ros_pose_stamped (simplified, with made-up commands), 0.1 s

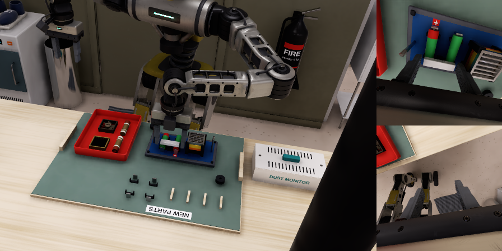R 323 -245 1025, 0 0 -100, 17 -98 0, 60. L 413 184 901, 1 0 -100, -26 96 0, 66. Camera 1172 513 1614, -74 -27 -62, -40 91 8
right_pose: {position: {x: 0.3232, y: -0.2449, z: 1.0245}, orientation: {x: 0.996, y: 0.087, z: 0.000, w: 0.001}}
right_gripper: {position: 0.0596}
left_pose: {position: {x: 0.4130, y: 0.1842, z: 0.9011}, orientation: {x: -0.133, y: 0.991, z: 0.000, w: 0.003}}
left_gripper: {position: 0.0658}

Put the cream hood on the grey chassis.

right_pose: {position: {x: 0.3232, y: -0.2449, z: 1.0244}, orientation: {x: 0.996, y: 0.087, z: 0.000, w: 0.001}}
left_pose: {position: {x: 0.4130, y: 0.1842, z: 0.9051}, orientation: {x: -0.133, y: 0.991, z: 0.000, w: 0.003}}
left_gripper: {position: 0.0718}
